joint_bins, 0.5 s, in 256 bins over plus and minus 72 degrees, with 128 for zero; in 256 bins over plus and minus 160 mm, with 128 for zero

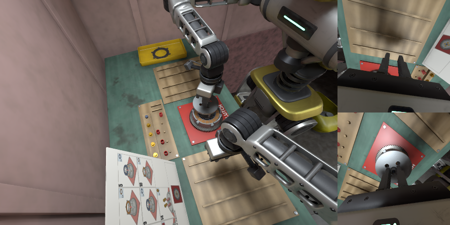R joints 91 18 -100 116 -93 81 -39, 315 -11 111, -1 -1 -100, -68 -73 1, 17. L joints 82 56 -94 125 -100 83 -22, 349 198 95, 0 -1 -100, 100 -2 0, 23. Torso joints 467. Base. Camera 505 312 599, -7 -54 -84, -96 26 -9

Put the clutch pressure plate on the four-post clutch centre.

125 123 126 125 124 126 132 20 127 129 128 128 127 128 128 54 128 128 128 128
